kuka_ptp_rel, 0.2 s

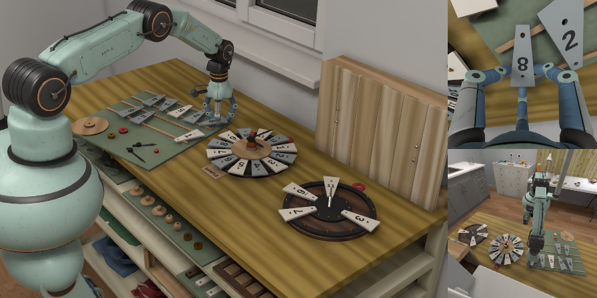R joints -14 70 53 -2 53 -32, 642 162 25, 0 0 -100, 68 73 0, 42, tips 0 -29 146, 26 15 147, -24 14 146. Torso joints 318. Base. Camera -417 -1281 974, 51 69 -51, 80 -60 0

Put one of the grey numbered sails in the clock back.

GRIP(23.7)
SET_thumb({thumb_x 0.0, thumb_y 6.2, thumb_z -2.6})
SET_index({index_x -7.6, index_y -4.4, index_z -3.5})
SET_middle({middle_x 7.2, middle_y -4.2, middle_z -3.3})
